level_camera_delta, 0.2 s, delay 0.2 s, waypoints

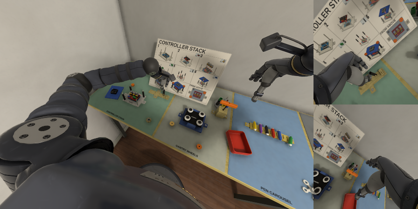R 356 268 277, 0 100 0, 45 0 89, 96, tips 15 -12 123, 21 106 124, 4 106 125, -13 107 122, -28 104 102. L 49 459 478, 0 100 0, -59 0 -81, 11, tips 15 -28 125, 15 -65 126, 6 -44 74, -10 -40 66, -22 -39 59. Head 27 53. Camera 1361, 0 80 60, 100 0 0

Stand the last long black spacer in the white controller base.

R500500500500500500500 L500509500500500500501t500500500i500500500m500500499r500500500l500500499 E497500
